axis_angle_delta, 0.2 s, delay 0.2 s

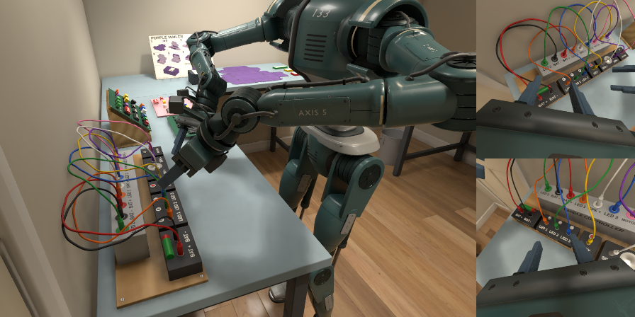R 484 41 980, 54 46 -71, 64 -77 -1, 55. L 546 243 1047, 54 -45 -71, -64 -77 0, 55. Base. Camera 609 776 1365, -31 -82 -48, -94 35 0

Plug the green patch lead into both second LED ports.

right position: -3.5 -2.7 2.6; rotation: -0.69 0.73 0.02 0.1
left position: -8.6 2.5 -2.0; rotation: -0.40 0.65 -0.65 0.3
base: 0.0 0.0 0.0
